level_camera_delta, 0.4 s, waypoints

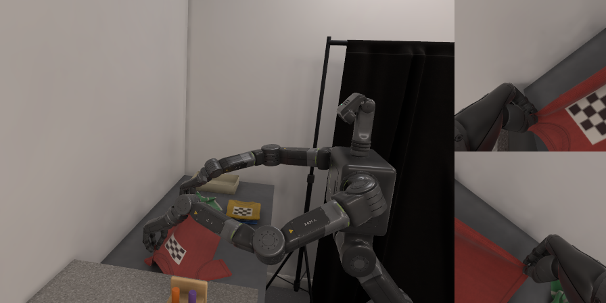R -162 637 1402, -10 99 2, -98 -10 17, 0, tips 15 37 125, 22 51 126, 3 49 126, -12 48 122, -28 49 109. L -227 637 1021, -10 99 1, 98 10 -16, 0, tips 15 -36 125, 21 -50 126, 5 -51 127, -12 -47 122, -27 -49 110. Base. Camera 760, 1 26 97, 100 -6 0

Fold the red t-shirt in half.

R500499500t505540479i497477489m502490495r500500500l500501500 L501498500t505461480i497521490m500513493r500499500l500500500 B500500500
